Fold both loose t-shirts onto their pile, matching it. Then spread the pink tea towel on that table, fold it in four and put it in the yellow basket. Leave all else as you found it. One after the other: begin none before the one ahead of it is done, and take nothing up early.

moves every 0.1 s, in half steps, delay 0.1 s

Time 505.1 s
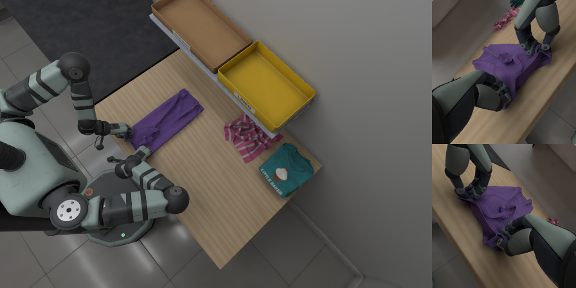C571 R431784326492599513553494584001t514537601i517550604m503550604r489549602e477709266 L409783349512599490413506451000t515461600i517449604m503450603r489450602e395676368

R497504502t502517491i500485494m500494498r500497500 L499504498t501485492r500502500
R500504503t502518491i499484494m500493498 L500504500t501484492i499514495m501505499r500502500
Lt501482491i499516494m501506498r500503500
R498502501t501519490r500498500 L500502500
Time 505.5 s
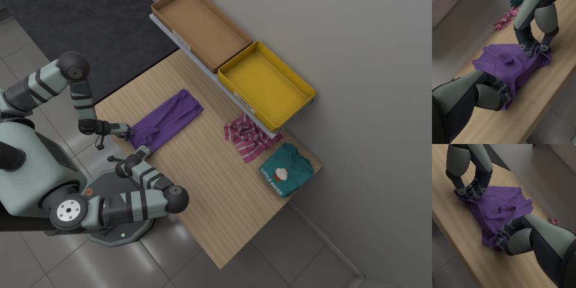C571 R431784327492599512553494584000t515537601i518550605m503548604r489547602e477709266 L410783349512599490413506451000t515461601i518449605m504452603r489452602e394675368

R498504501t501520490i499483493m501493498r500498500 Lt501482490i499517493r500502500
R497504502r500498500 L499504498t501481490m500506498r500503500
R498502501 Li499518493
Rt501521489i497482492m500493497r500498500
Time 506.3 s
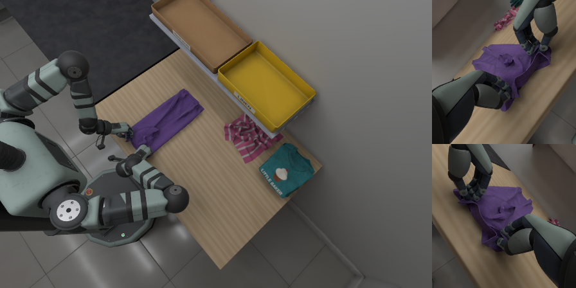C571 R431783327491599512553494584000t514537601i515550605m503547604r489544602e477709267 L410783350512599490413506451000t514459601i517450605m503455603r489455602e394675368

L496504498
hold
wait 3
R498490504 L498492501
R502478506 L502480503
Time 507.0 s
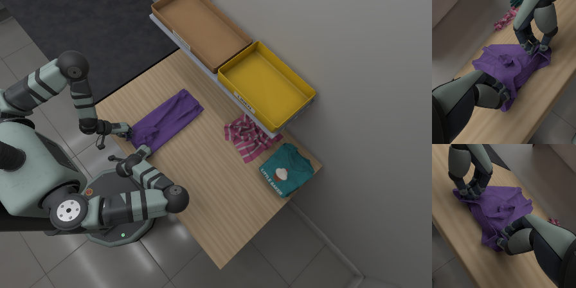C571 R431783327491599512553494584000t514537601i515550605m503548605r489544602e477708268 L410782350512599490413505451000t513459601i514450605m503455603r489457602e394674368

R505468509 L505470506500500500500
R507462509t503521489 L506462508
R510460510 L509460508
R510458513 L512458511502500499500
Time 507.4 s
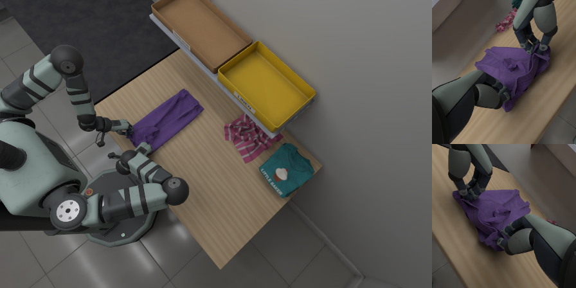C571 R433776329491599512554495584000t514537602i515550605m503548605r489544602e477701274 L412776351512599490413505451000t513459601i514450605m503455603r489457602e390665369

R512456516 L516456513
R516456518502500499500m501492496e503468490 L518456516
R521456519e504472479 L521456519
R522454521e503468482 L523454523
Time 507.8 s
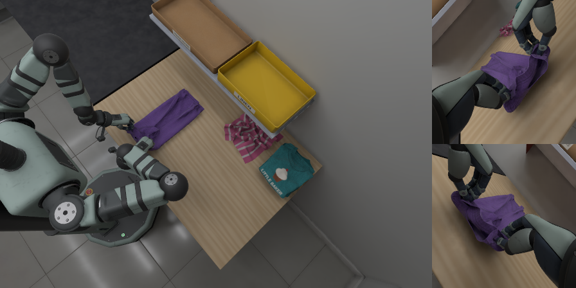C571 R438766333492599513554494584000t514537602i515550605m504548605r489544602e477692273 L416766355512599490413506451000t513459601i514450605m503455603r489457602e381655370

R524454524e503470482 L526456526502500499500
R527456527 L527458527
R531458529 L531458529
R533462532502500499500 L535460531
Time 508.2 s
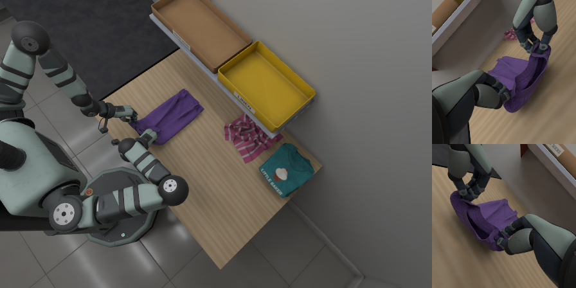C571 R443757338492599513554494584000t514537602i515550605m504548605r489544602e477686269 L422757361513599491413506451000t513459601i514450605m503455603r489457602e373647372

R536464535 L537466534
R537468537 L537470537502500499500
R540472537502502499500 L540472540
R541476539e500502500 L541478542
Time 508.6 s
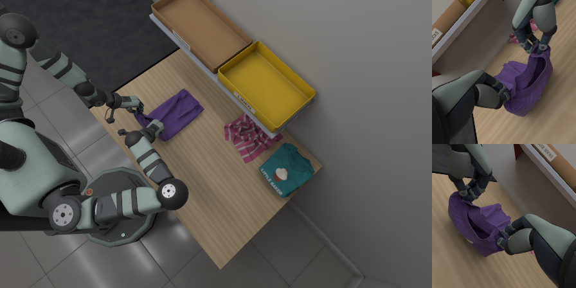C571 R451750346492599513554493584000t514537602i515550605m504548605r489544602e477683267 L430750368513599491413507451000t513459601i514450605m503455603r489457602e367645374

R541484539 L542484540
R542490540 L542490540
R542494540 L542496540502500499500
R542500540502500499500 L542500540
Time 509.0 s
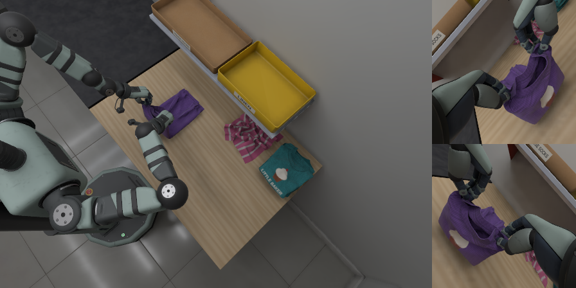C571 R461747355492599514554493584000t514537602i515550605m504548605r489544602e477684268 L440747378513599491413507451000t513459601i514450605m503455603r489457602e368648376

R541506539 L541506539
R540512537 L541512539
R540518537e497520525 L540518537500500497500
R539522536e497526525 L539522536
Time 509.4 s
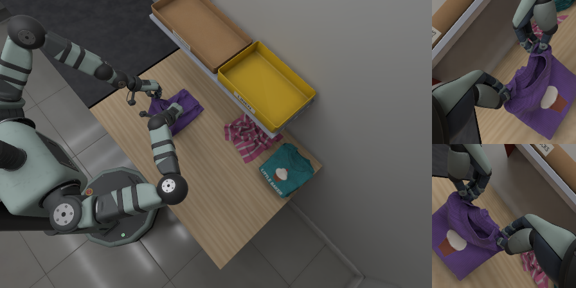C571 R470749364492599514554492584000t514537602i515550605m504548605r489544602e477686273 L449749387513599492413508452000t513459601i514450605m503455603r489457602e373654379

R536526535502500499500 L537526534
R533528532 L533530532
R531532529 L528534529
R528534526502502499500 L527536527
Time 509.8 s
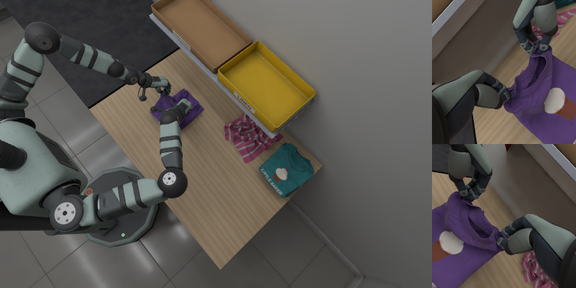C571 R479755371493599515554492584000t514537602i515550605m504548605r489544602e475691278 L457755394514599492413508452000t513459601i514450605m503455603r489457602e378663381

R524536524 L527536524
R523536523 L525538521
R519538518502500499500 L521538519
R516536518 L516538518502500499500
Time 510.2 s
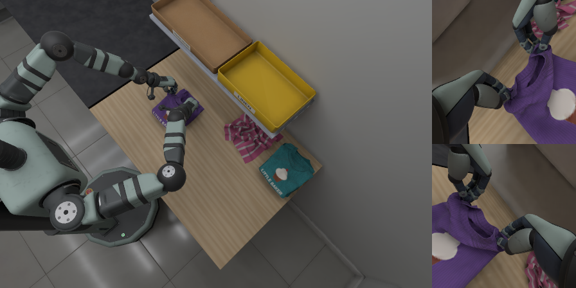C571 R485764377493599515555491583000t514537602i515550605m504548605r489544602e474696283 L463764400514599492413508452000t513459601i514450605m503455603r489457602e383673381

R514536514 L514536514
R513534513 L512534511500498497500
R510532510 L509532511
R506532508 L507532509
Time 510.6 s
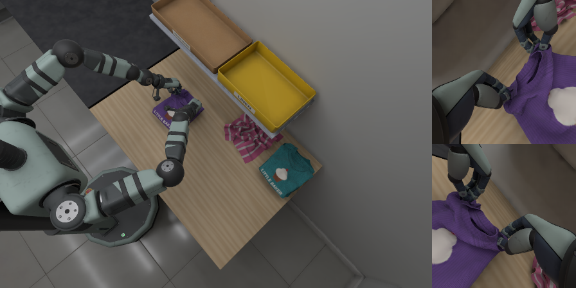C571 R488771380493599516554490583000t514537602i515550605m504548605r489544602e472700287 L467772403515599493413510451000t513459601i514450605m503455603r489457602e386681382

R505528506 L505528506
R504524505 L504524505
R501512502e493522508 L501512502
Re497516505
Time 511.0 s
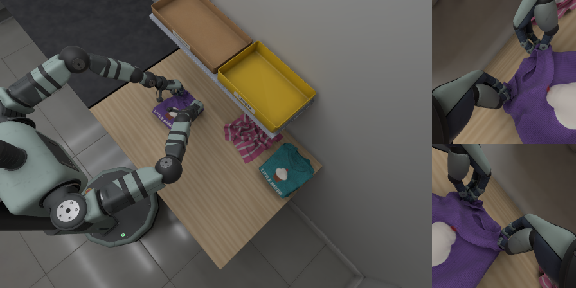C571 R490778382493599516554490583000t514537602i515550605m504548605r489544602e470704289 L468778405515599493413510452000t513459601i514450605m503455603r489457602e387687381

hold
R499496498 L497498500
R499498498
hold
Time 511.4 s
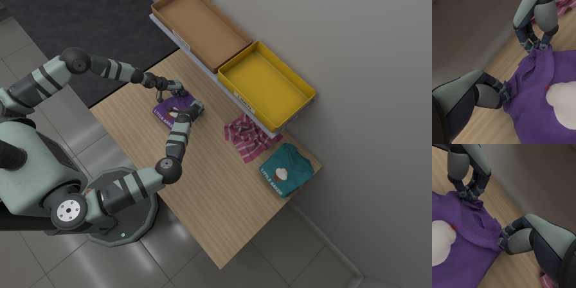C571 R490778382494599516555490583000t514537602i515550605m504548605r489544602e470705289 L468778405515599493413510451000t513459601i514450605m503455603r489457602e387687381

hold
L498500501
hold
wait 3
L504498505
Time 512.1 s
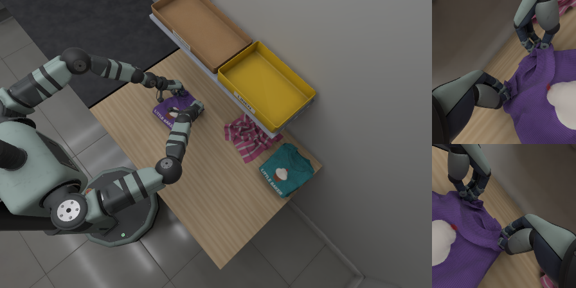C571 R490778382493599516555490583000t514537602i515550605m504548605r489544602e470705289 L468778405515599493413510451000t513459601i514451605m503455603r489457602e387687381

R500498500t502518491i502483494m500492497 L512498511
R502498503503500498500t501512495i502486496m499494498 L513498513502500499500t502488494i502515495m501503500r500499500
R504498505505500496500t500510496i500488496m499495498 L512498511503500495500t500501500i502507498m501498501r500495500
R505500503505500496500t499506498i498492497m500497498r500502500 L507498509504502492500t499513503i503498500m501493502r500493500
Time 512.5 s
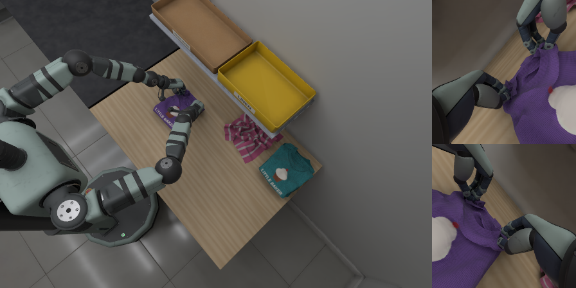C571 R490778382494598517554489583000t515536602i519550606m503548605r489544602e470705289 L471778408516598493413511452000t514459601i516451605m503456604r489457602e388690381

R509498505506500495500t498499500i499496498m500500499r500504500 L506498508504502492500t498511503i502501500m500495502r500495500
R511498507506500495500t498490502i501503499m500505500r500509500 L506496508503500495500t498514503i501497500m500493501r500494501
R513496510506500495500t498492502i501501500m500502500r500505500 L507498509503500495500t499508501i500498500m500498500r500497500
R514496512506500495500t498490502i501505501m500505501r500506500 L510498513504500492500t500510501i500495500m500496500r500495500
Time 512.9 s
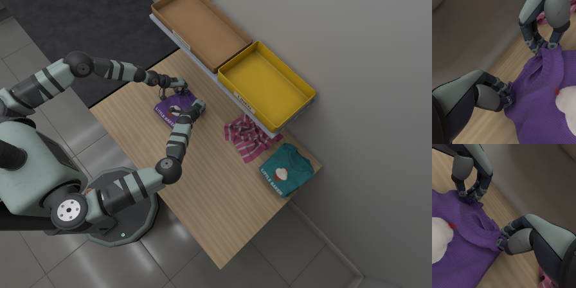C571 R494777385498598522554483582009t513529604i518551605m503551605r489551602e470706290 L473778410521598496414517453013t512474605i518449605m503448605r489448602e388693381

R516498513508500497500t499495501i500502500m500502500r500503500 L512496516504500492500t500505500i500499500m500499500r500499500
R517496515508500497500t500494500i500504500m500505500r500505500 L515494516503500495500t500505500i500496500m500497500r500496500
R520492515506500495500t500500499i499500500m500501500r500501500 L517494515503500495500t500499500i500498500m500499500r500498500
R517480515t500498500i500503500m500503500r500503500 L514482512502500493500t500501500i500495500m500495500r500495500
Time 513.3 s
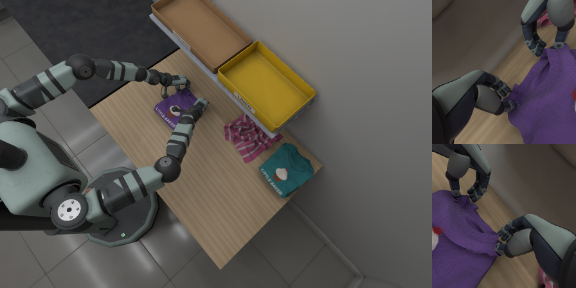C571 R497777388500597526553478582018t513523605i518554605m503555605r489555602e468708292 L477777414525597498414521453021t512479605i518446605m503446605r489445602e389697380

R513470513t500499500m500501500 L510470510t500499500i500498500m500498500r500498500
R505458506t500495500i500505500m500505500r500505500 L501458504500500500500t500503500i500496500m500495500r500495500
R495454497497500502500t500499500i500501500m500501500r500501500 L492454493498500504500t500501500i500499500m500499500r500499500
R481460482494500505500t500496500i500504500m500504500r500503500 L477458477496500508500t500504500i500496500m500496500r500496500
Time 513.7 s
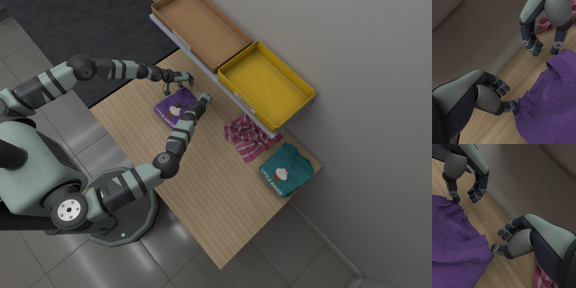C571 R500770390501596527553477582024t513521604i518558605m503558605r489558602e468703293 L479771416527596499415523453026t512480605i518442605m503441605r489441602e388692381

R464470470491500505500t500499500i500501500m500501500r500501500 L462468461496500511500t500501500i500499500m500499500r501500500
R456482464489500506500t500495500i500504500m500504500r500505500 L454480455496500511500t500504500i500496500m500496500r500497500
R456490461489500506500t500499500i500501500m500501500r500501500 L452488456495500509500t500501500i500499500m500499500r500499500e484454505
R458498460492500506500t500496500i500504500m500504500r500504500e513496474 L456498458495500509500t500504500i500496500m500496500r500496500e483470508
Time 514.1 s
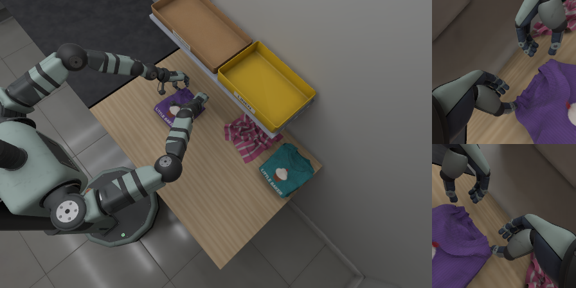C571 R492765384497598520554485583030t512518604i518560605m503561605r489561602e472697287 L471765408520598496413515452032t512483605i518439605m503438605r490439602e385678382

R457504462494500505500t500499500i500501500m500501500r500501500e513504474 L458504460496500508500t500501500i500499500m500499500r500499500e488476504
R460512463494500505500t500496500i500504500m500504500r500504500 L460508463497500505500t500504500i500496500m500497500r500496500
R465512466495500504500t500499500i500501500m500501500r500501500 L467508468497500505500t500501500i500499500m500499500r500499500
R473512473497500502500t500496500i500504500m500504500r500504500 L474510474t501504500i500497500m500496500r500496500
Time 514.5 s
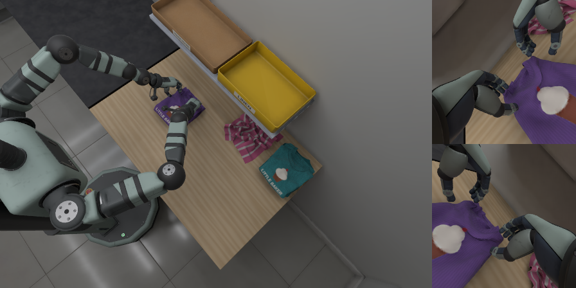C571 R483767375493599515555491583036t512515604i518564605m503564605r489564602e474697281 L462767399514599492413509452038t512486605i518435605m503435606r490435602e382673382

R479512481496500501500t500493500i500506500m500506500r500506500 L479510481498500504500t501507500i500494500m500494500r500494500
R487508490t500490500i500509500m500509500r500509500 L487506490t500510500i500491500m500491500r500491500
Rt500490500i500509500m500509500r500509500 L495500497t500509500i500491500m500492500r500491500
hold
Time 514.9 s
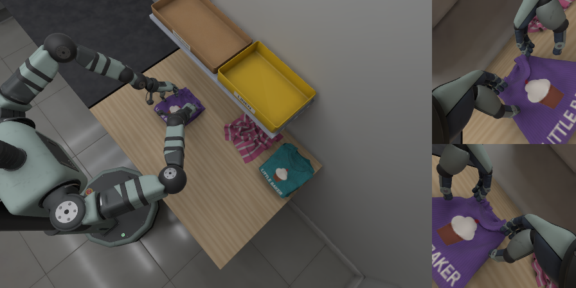C571 R480769373493599513555493583054t512506604i518573606m503573605r489573602e475697280 L459768396512599491413507452055t512494605i518427605m503427606r489426602e382672382

R499498498
hold
hold
L499498498
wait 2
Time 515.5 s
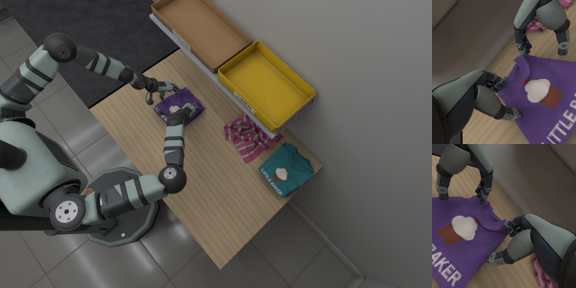C571 R481769373493599513555493583060t512503604i518575606m503576605r489576602e475697280 L459768396512599491413507452060t513497605i518424605m503425606r489424602e382672382

R494512499 L496512498
R491524502500498503500 L496526498
R491532502 L494532499498500501500
R491532502 L493532501
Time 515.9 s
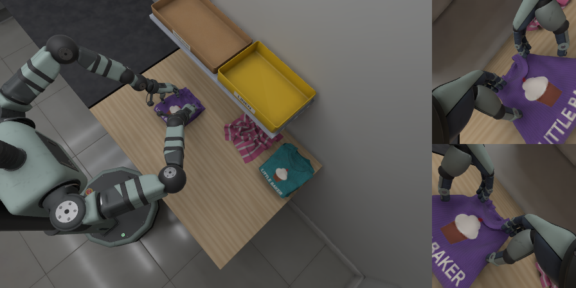C571 R479774373491599513554494584060t512503604i518575606m503576605r489576602e474700281 L459774396512599491413506452060t513497605i518424605m503425606r489424602e383675383

R488530502498500501500 L494532499
R490526503 L493528498
R493516501 L495516497
R496506498 L497504500
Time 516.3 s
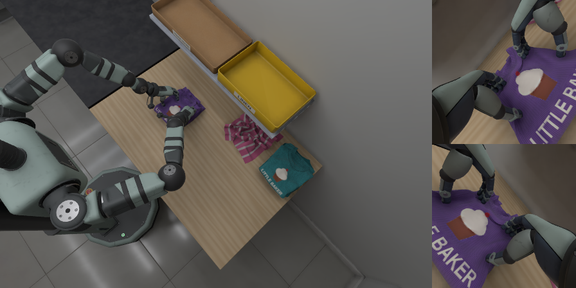C571 R478779374491599512554495584060t512503604i518575606m503576605r489576602e473703283 L458779396512599491413506452060t513497605i518424605m503425606r489424602e384680383

hold
R499498498
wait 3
Lt500500499
R499500498 L499500498
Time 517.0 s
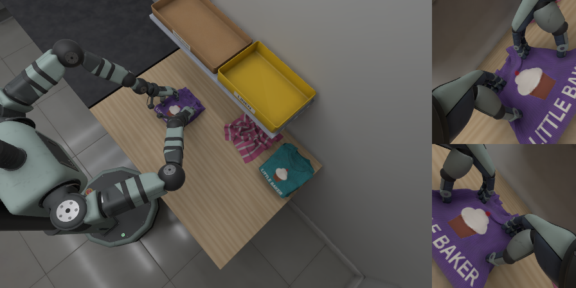C571 R478779374491599512554495584060t512503604i518575606m503576605r489576602e473703283 L458779396512599491413506452060t513497604i518424605m503425606r489424602e384680383

R497502500 L499502498
R497504500
R497504500 Lt499500500
hold
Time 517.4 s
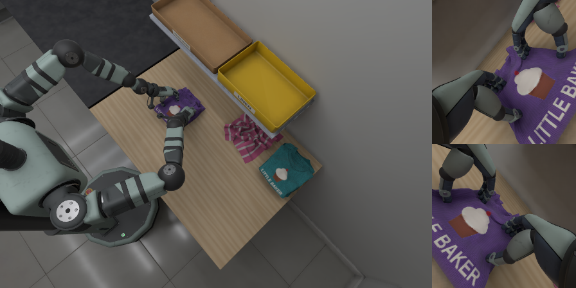C571 R478780374491599512554495584060t512503604i518575606m503576605r489576602e473703284 L458779396512599491413506452060t513497604i518424605m503425606r489424602e384680383

R499502498t501500500 L498502497
R499502498
R497504500 Lt500500501
hold
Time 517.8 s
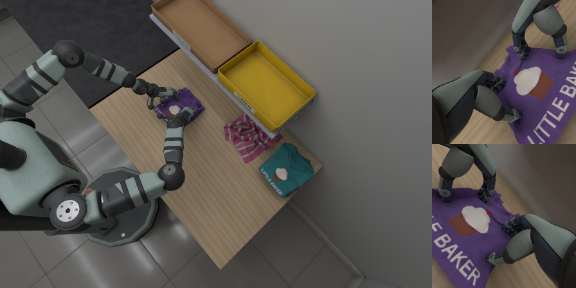C571 R478781374491599512554495584060t513503604i518575606m503576605r489576602e473704284 L458779396512599491413506452060t512497604i518424605m503425606r489423602e384680383

R497502500t500501500 L497500500
L497502500
R499502498
R499502498
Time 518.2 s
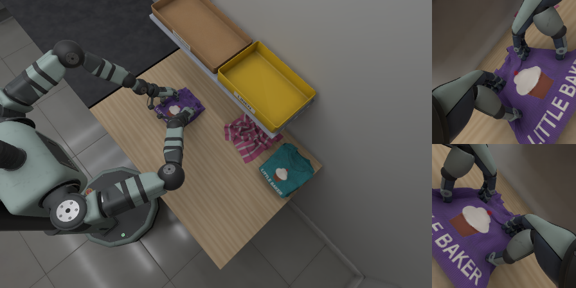C571 R478781374491599512554495584060t513503604i518575606m503576605r489576602e473704284 L458780396512599491413506452060t513497605i518424605m503425606r489423602e384681383

Rm501500500 L499500498
hold
R497502500 L499502498r500501500
Rt499501500 Lt500496500i500503500m500502500r500505500
Lt500491500i500505500m500503499r500506500
Li500505500r500505500
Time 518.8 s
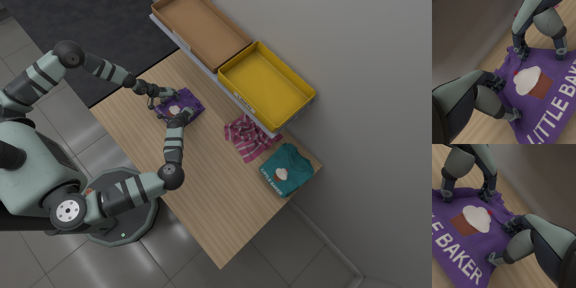C571 R478781374491599512554495584060t513503604i518575606m504576605r489576602e473704284 L458780396512599491413506452057t513495605i518426605m503426605r490426602e385681383

Lt500495500i500504500m500503500r500505500
Li500503500m500503500r500506500
Lm500504501r500506500
Lt500500499m500503500
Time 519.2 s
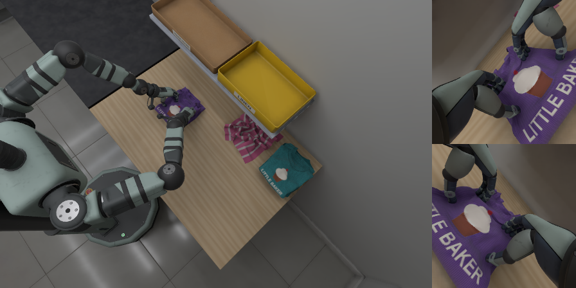C571 R478781374491599512554495584060t513503604i518575606m504576605r489576602e473704284 L458780396512599491413506452048t513490605i518430605m503429605r490432602e385681383

Lr500503500
R499502498 L499502498i500502500m500502500r500503500
Rm499500500
B497500500
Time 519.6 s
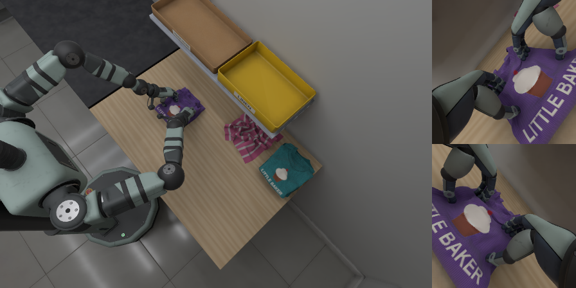C571 R478781374491599512554495584060t513503604i518575606m503576605r489576602e473704284 L458780396512599491413506452046t513491604i518432605m503432605r490436602e385681383

Lt500499500m500501500r500502500 B488500500
Li500501500 B475500500
R491500492m500499500 Lm500501500 B463501500
Rr501500500 L489496493500500500500 B452501500
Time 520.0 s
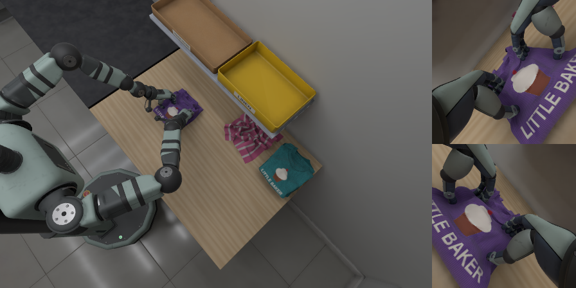C571 R471782368490599512554495584058t512505604i518576606m503576605r489576602e466704277 L452781390512599491413506452044t513489604i518432605m503433605r490438602e377680377

Rt500498501 B444501499
Rt500497501 Li500501500m500501500r500501500 B439501499
Rt500497500m501499499 B436502500
B437501500
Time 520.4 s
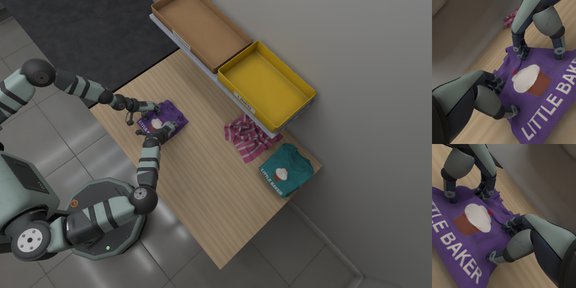C571 R452781350491599512554495584059t512504605i518576606m503575605r490576602e446704260 L432780372512599491413506452044t513489604i518432605m503434605r490438602e358681359

Rt501501500i500498500m500499500r500497500 Li500501500 B439501500
Rt501508500i500494500m500497500r500494500 Lt500500501 B444501499
Rt501511500i500493500m500496500 B450501499
Rt500507499m500496500r499495500 Lt500499500r500501500 B459501500
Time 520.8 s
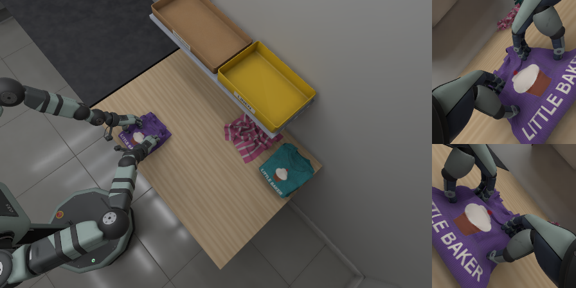C571 R433781333491599512554495584048t513511605i518571606m504573605r490572602e428704243 L413780355512599491412506452043t513489605i518433605m503434605r490438602e340681343

Rt500503499i500495499m500495500r499493500 Li500501500m500501500 B470501500
Ri500495499m500494500r500492500 B482501500
Rt500499500i500497500r500493500
Ri500498500m500496500r500494500 Li500501500m500501500r500501500
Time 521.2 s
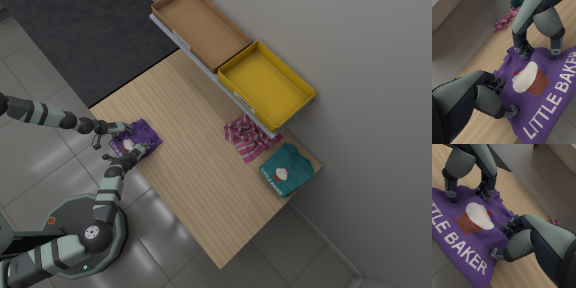C571 R426781327491599512554495584039t513515604i518565605m504567605r489564602e421704238 L406780349512599491412506452042t513488604i518433605m503434605r490439602e333682337

hold
Li500501500
hold
Rt499501500
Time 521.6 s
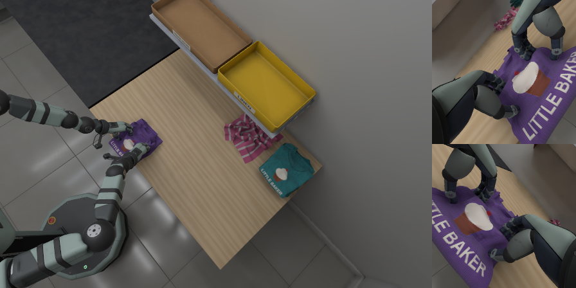C571 R427781328491599512554495584039t513513604i518564605m504564605r489560602e421704238 L407780350512599490412506452042t513489604i518434605m503435605r490440602e334681337

Rr500499500 Lt499499500
L499500498
hold
Rr500499500 Li500501500
R499498498 Lt500499500
hold
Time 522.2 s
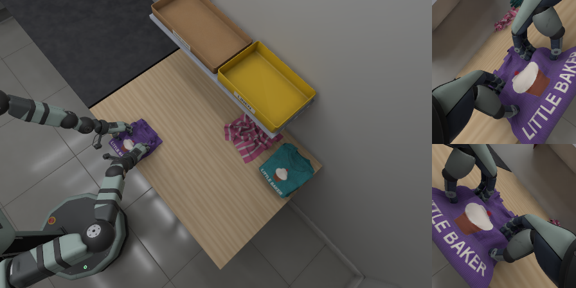C571 R427781328491599512554495584039t513513604i518564605m504564605r489560602e421704238 L407780350512599490412506452041t513488604i518434605m503435605r490440602e334681337

Lr500501500
Lm500501500
hold
hold
hold
Lt500499500
hold
hold
hold
Li500501500
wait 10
Ri500501500r500501500 Lm500499500r500499500
R496502498t500499500m500501500r500505500 Li500499500r500495500
R495502497t500496500i500506500m500506500r500510500 Lt500503500i500495500m500495500r500490500
Rt500499500i500502500m500502500r500506500 L496500498t500500501i500499500m500498500r500494500
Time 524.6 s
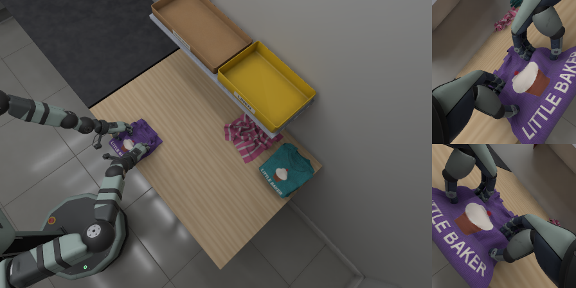C571 R426781327491599512554495584043t513512604i518568605m504568605r489566602e421704238 L407780349512599490412506452044t513489604i518432606m503433605r490434602e334681337

Rt500495500i500504500m500505500r500508500 Lt500504500i500496500m500496500r500493500
R498502497t499497501i500500501m500502501r500504500 L498500497t500502500i500499500m500499500r500497500
R495502497t499493501i500504501m500506501r500508500 Lt500506500i500496500m500496500r500494500
Rt499496500i500501500m500502501r500504500 Lt499504500i500499500m500499500r500497500
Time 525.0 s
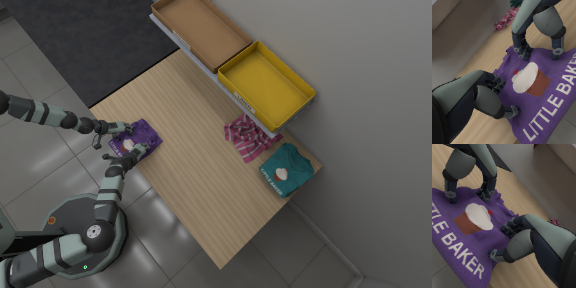C571 R426781327491599512554495584048t513510605i518570606m503571605r489572602e421704237 L407780349512599490412506452048t513491605i518430606m503430605r490430602e333681337

R496502495t500492499i500504500m500505500r500505499 Lt500507500i500496500m500496500r500494500
R496502495t500489499i500506500m500508500r500504500 L496502498t500510500i500492500m500493500r499491499
Rt500486499i500507500m500511499r500505500 Lt500512499i500489499m500492500r499488499
Rt500488499i500505500m500509499 Lt500511499i500491499m500495500
